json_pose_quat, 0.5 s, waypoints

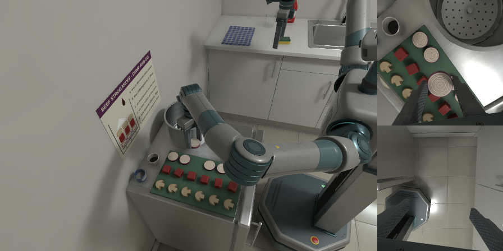R 450 -354 343, 0 0 -100, 0 -100 0, 128. L 615 345 173, 0 5 -100, -32 -95 -5, 53. Base. Camera 282 869 939, 38 -57 -73, -88 -48 -9
{"right": {"position": [0.450, -0.354, 0.343], "rotation": [0.000, -1.000, 0.001, 0.000], "gripper": 0.128}, "left": {"position": [0.615, 0.345, 0.173], "rotation": [0.026, -0.987, 0.161, 0.003], "gripper": 0.053}, "base": [0.000, 0.000, 0.000]}

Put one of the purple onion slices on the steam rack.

{"right": {"position": [0.450, -0.356, 0.342]}, "left": {"position": [0.745, 0.218, 0.193], "rotation": [0.075, -0.996, 0.044, 0.000], "gripper": 0.052}}
